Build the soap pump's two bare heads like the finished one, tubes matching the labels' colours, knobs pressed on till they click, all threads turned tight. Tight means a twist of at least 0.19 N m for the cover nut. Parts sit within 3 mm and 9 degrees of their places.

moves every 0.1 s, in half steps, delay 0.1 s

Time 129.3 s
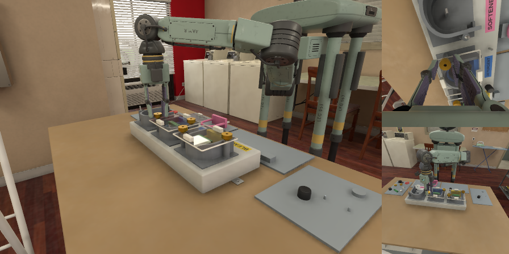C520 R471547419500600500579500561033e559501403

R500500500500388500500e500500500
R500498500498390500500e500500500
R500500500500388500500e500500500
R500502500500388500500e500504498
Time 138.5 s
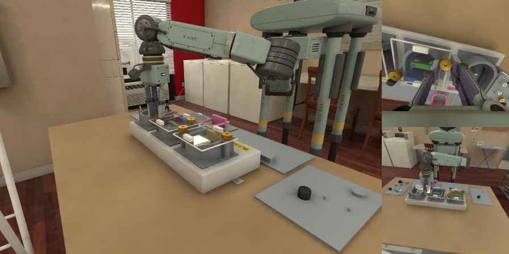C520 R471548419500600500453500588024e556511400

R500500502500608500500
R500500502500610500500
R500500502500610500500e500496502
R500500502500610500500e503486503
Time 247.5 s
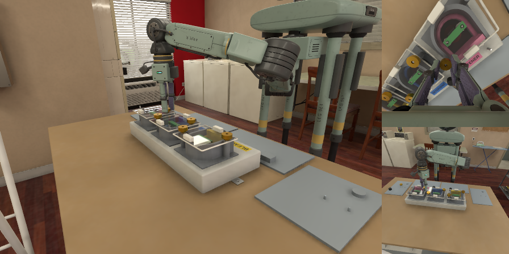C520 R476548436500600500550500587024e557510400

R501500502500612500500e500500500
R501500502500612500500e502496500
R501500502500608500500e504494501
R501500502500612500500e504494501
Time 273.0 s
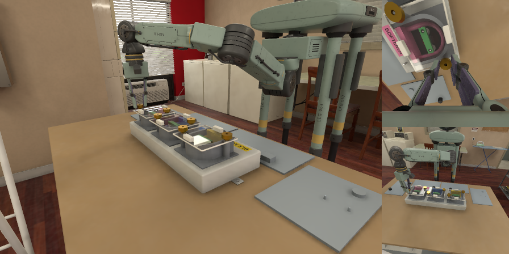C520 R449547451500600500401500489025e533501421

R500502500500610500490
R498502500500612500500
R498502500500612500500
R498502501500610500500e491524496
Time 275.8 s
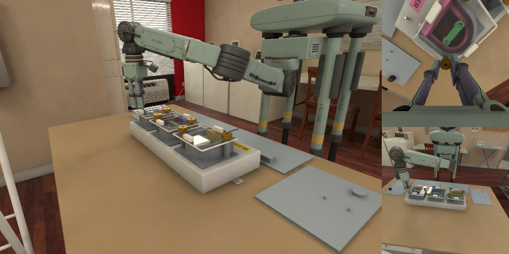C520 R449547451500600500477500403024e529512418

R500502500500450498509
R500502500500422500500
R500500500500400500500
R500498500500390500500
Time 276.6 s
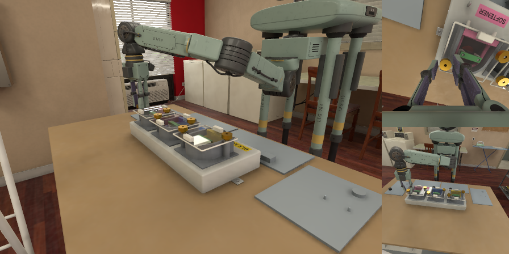C520 R449547451500600500594500467034e531507419

R500500500500390500500
R500500500500390500500
R500498500500390500500
R500500500500388500500
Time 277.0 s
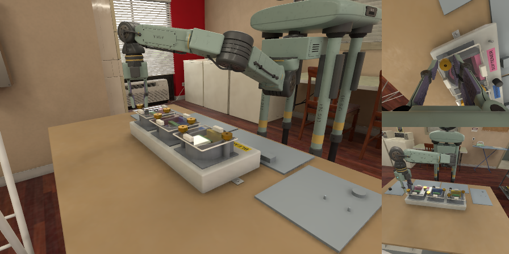C520 R449547451500600500588500547034e532503420

R500500500500388500500
R500500500500388502500e502496499
R500498500500390502500
R500500500500388500500
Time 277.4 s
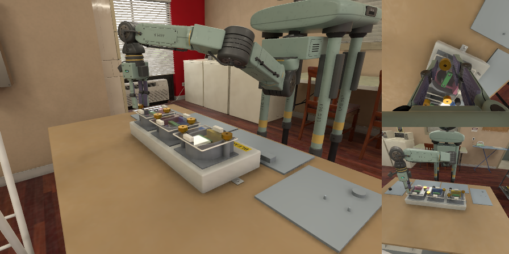C520 R449547451500600500523500597034e533501420

R500500500500388500500e498502501
R500500500500392500500
R500502500500390500500e499506498
R500498500500390500500e499506498
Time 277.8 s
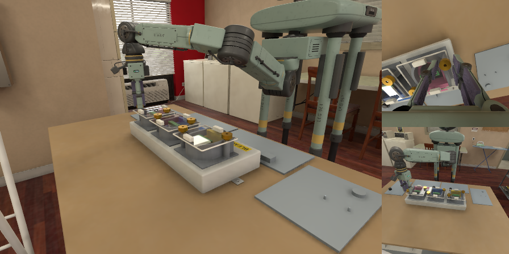C520 R449547451500600499444501583034e533500421

R500500500500388500500
R500500500500390500500e501498502
R500500500500388500500e500504500
R500500500500390500500
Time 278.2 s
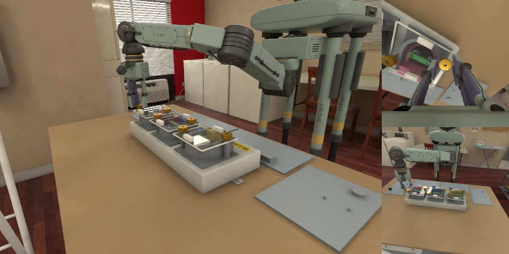C520 R449547451500600500403500524034e533501421

R500500500500390500500e499504498
R500500500500388500500
R500502500500392500500
R500498500500414500500e503488505
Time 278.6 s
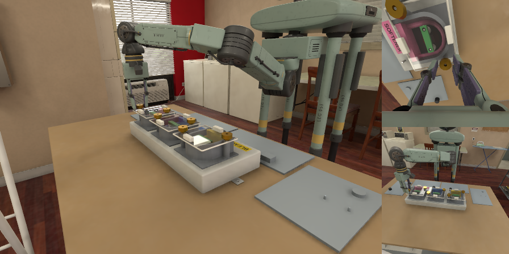C520 R449547451501600500421500439034e533499421

R500498502500440500484
R500502500500490500500
R500500500500536500500
R500500500500576500500
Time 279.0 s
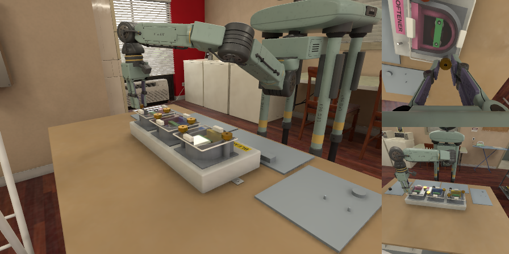C520 R449548451501600500419500442025e533499421

R500500500500598500500
R500500500500608500500
R498500500500610500490
R498500500500612500500
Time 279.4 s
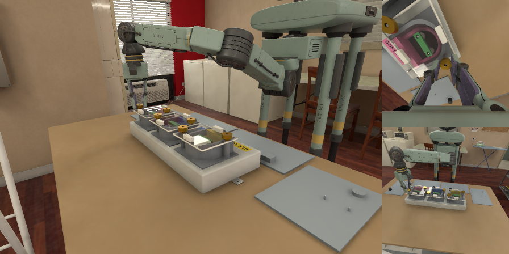C520 R449548451500600499400501509024e532503420

R498500500500608500500
R498500500500610500500
R498500500500610500500
R498500500500612500500
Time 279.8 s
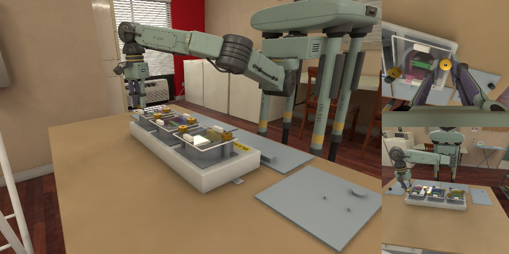C520 R449548451500600499439501579024e531507419

R498500501500610500500
R498500501500610500500
R498500501500610500500
R498500501500612500500
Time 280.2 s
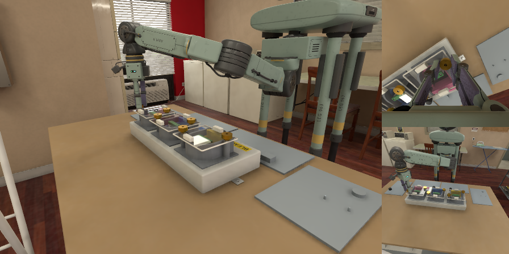C520 R449548451500600500518501598024e530510418

R498500501500610500500
R497500503500612500500e498500501
R497500503500612500500
R499500504500612500500
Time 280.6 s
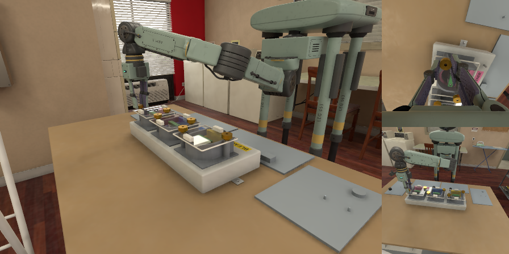C520 R449548451500600500590501545024e530511418

R499500504500610500500
R499500504500614500500e500498502
R499500504500612500500e503486503
R501500502500612498500
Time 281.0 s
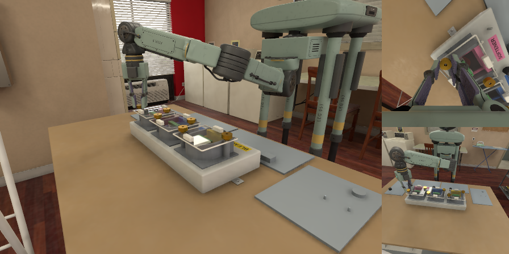C520 R449548451499600500596501472024e530511418

R501500502500608498500
R501500502500610498500e498504501
R501500502500612498500e501488504
R501500502500610498500
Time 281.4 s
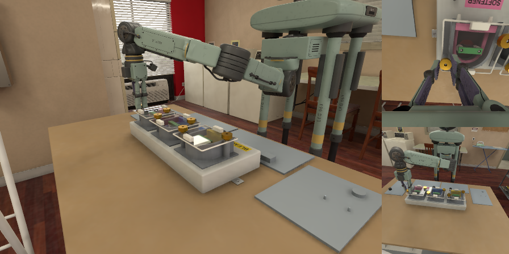C520 R449548451500600500544500410024e530511418

R502500500500606500500
R502500500500588500500
R502500500500564500500
R500500500500534500500
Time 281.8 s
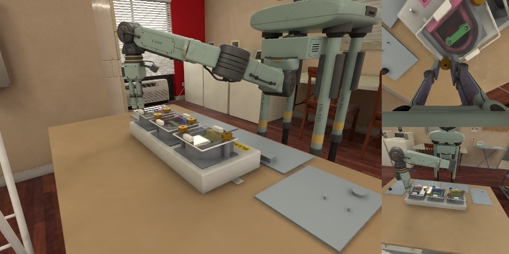C520 R449548451500600500478500402024e529512418

hold
hold
hold
R500500500500476500510
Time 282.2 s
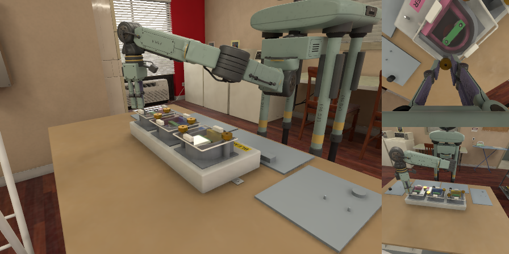C520 R449548451500600500476500403024e529512418

R500500500500450500509
R502500500500422500500
R500500500500400500500
R500500500500390500500
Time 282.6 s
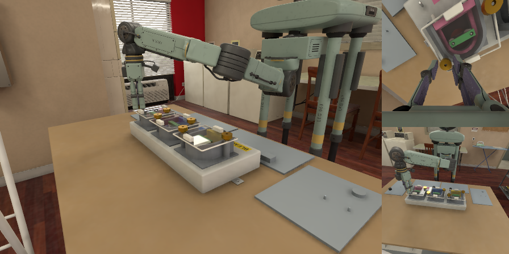C520 R449548451500600500530500405033e530511418

R500500500500390498500
R500500500500390500500
R500500502500390500500
R500500500500390500500
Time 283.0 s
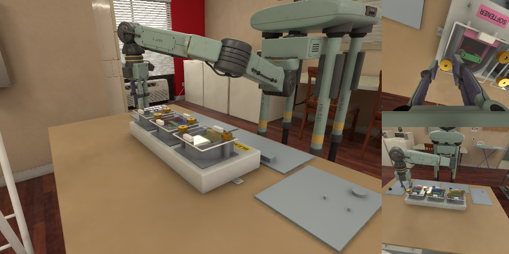C520 R449548451500600500591500459033e531507419

R500500500500392500500
R500500500500388500500
R500500500500390500500
R500498500500390502500e511474505
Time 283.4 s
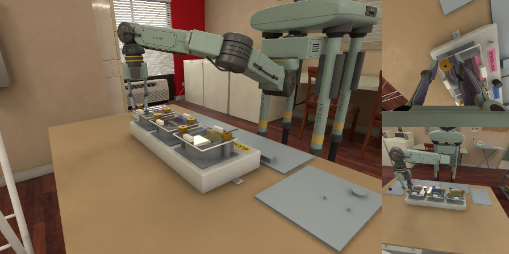C520 R449548451500600500592500538033e532504420

R500500500500388502500
R500500500500390500500e503490503
R500500500502388500500e500502498
R500500498500390500500
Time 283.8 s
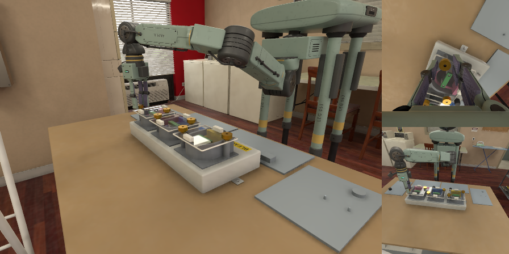C520 R449548451499600500523500597033e533501420

R500500498500390500500e498504500
R500498500500390500500
R500500500500390500500
R500500500500388500500e498504500
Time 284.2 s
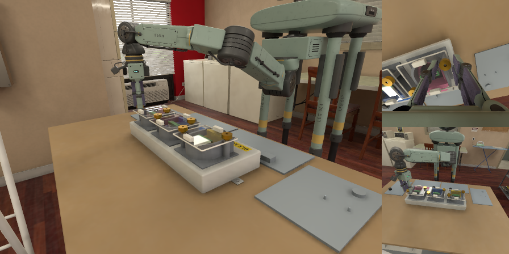C520 R449548451500600499443500582033e533499421

R500500502500390500500
R500502500500390500500e501496502
R500498500500388500500e498502500
R500500500500388500500
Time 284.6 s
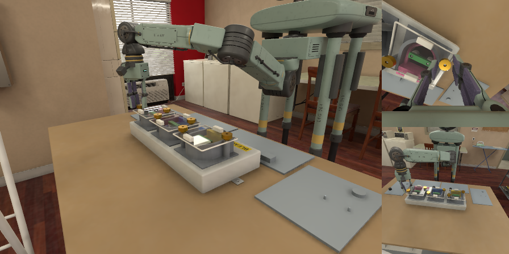C520 R449548451500600500403500523033e533500421

R500502500500392500500e501492502
R500500500500388500500e499506498
R500500500500394500500
R500500500500414500500
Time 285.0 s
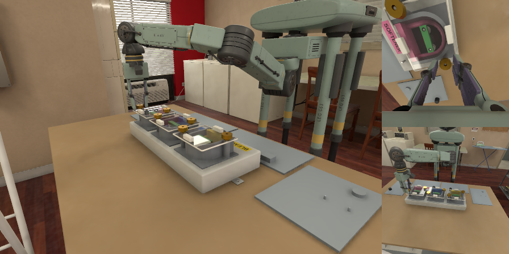C520 R449548451500600500421500439033e533500421

R500498500500442500484
R500500500500488500500
R500500500500536500500e497514495
R500500500500574500500
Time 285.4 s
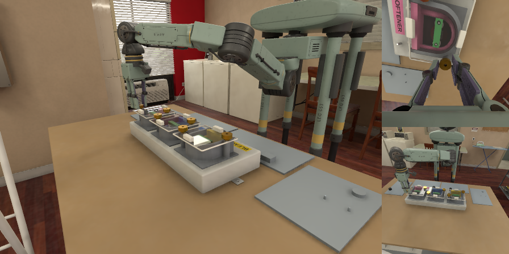C520 R449548451500600500419500441025e533500421

R500500500500598500500
R500500500500610500500
R500500500500610500500
R500500500500612500490
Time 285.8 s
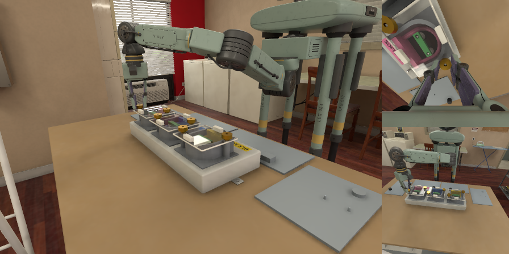C520 R449548451500600499400500508024e532504420

R500500500500610500500
R500500500500610500500
R498500500500612500500
R498500500500614500500
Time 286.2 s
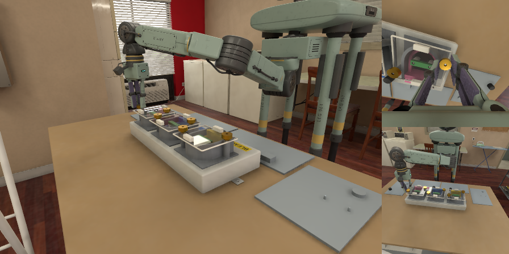C520 R449548451500600500439500580024e531507419

R498500500500604500500
R498500501500580500500
R498500501500552500500
R498500501500540500500
